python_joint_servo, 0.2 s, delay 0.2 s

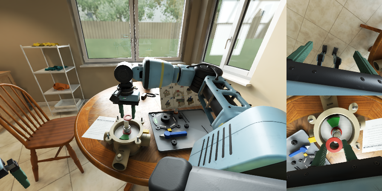R joints -31 113 71 105 101 -93 -79, 485 -386 948, 0 0 -100, 90 44 0, 42. L joints 126 14 -85 84 94 -96 70, 538 31 928, 0 0 -100, 0 -100 0, 110. Torso joints 339. Base. Head -56 27. Camera 188 -76 1270, 50 -74 -45, -83 -56 0
right.servo_j([-0.549, 1.980, 1.241, 1.830, 1.768, -1.626, -1.384])
right.gripper.move(0.042)
left.servo_j([2.203, 0.251, -1.485, 1.460, 1.635, -1.684, 1.217])
left.gripper.move(0.110)
torso.move(0.339)
base.move(0.000, 0.000, 0.000)
head.move(-0.978, 0.470)

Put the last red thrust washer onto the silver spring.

right.servo_j([-0.556, 2.009, 1.239, 1.810, 1.771, -1.609, -1.378])
right.gripper.move(0.033)
left.servo_j([2.203, 0.252, -1.485, 1.460, 1.635, -1.684, 1.216])
head.move(-0.979, 0.468)
